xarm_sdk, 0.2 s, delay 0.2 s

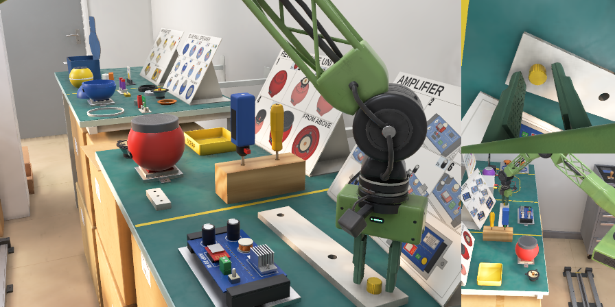R 1033 -87 941, 0 0 -100, -96 27 0, 34. Base. Camera 967 -709 1333, -21 93 -31, 98 22 -1
arm.set_servo_cartesian([1033.4, -87.2, 941.1, 179.9, 0.0, -105.8])
arm.set_gripper_position(275)
base.move(0.0, 0.0, 0.0)

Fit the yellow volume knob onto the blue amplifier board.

arm.set_servo_cartesian([1033.6, -87.8, 934.6, 180.0, 0.0, -105.8])
base.move(-0.1, 0.2, 0.0)
